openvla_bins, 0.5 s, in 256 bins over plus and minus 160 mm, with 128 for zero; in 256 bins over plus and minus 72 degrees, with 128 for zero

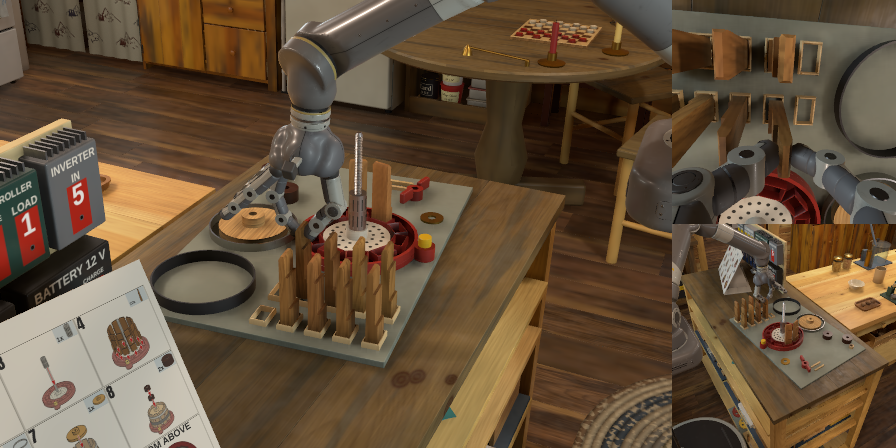R -53 2 1406, -8 87 49, -94 -22 25, 4, tips 0 -14 176, 30 120 161, 0 13 177, -30 121 160. Base. Camera 806, 1 -89 -46

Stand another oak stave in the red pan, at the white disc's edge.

138 76 157 128 70 97 0 128 130 127 128 117 135 128 125 126 128 119 134 128 128 128
